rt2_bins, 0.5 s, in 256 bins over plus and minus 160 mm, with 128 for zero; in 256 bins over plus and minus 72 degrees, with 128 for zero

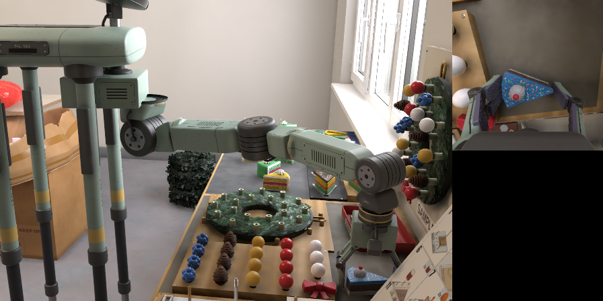R 736 -471 24, 3 10 -99, 96 -29 0, 91. Base. Camera 412 -1306 553, 3 96 -29, 100 -3 1

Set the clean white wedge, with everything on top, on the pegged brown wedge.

0 129 129 121 119 131 128 62 128 128 128
